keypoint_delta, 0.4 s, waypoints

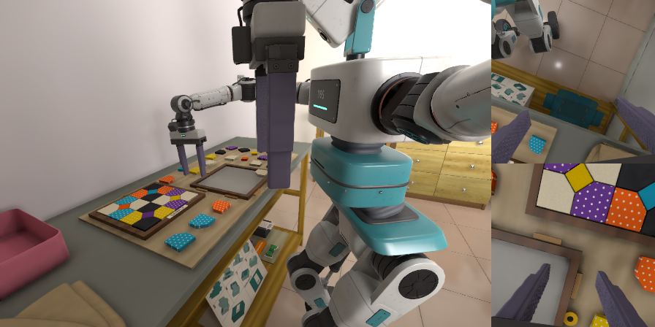R -211 320 790, 7 100 -3, -93 7 37, 68. L 31 99 292, 0 100 0, 3 0 -100, 128. Base. Camera 1180, -1 34 94, 100 4 0

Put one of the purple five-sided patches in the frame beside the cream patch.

R528487593453504489523495515 L500500500
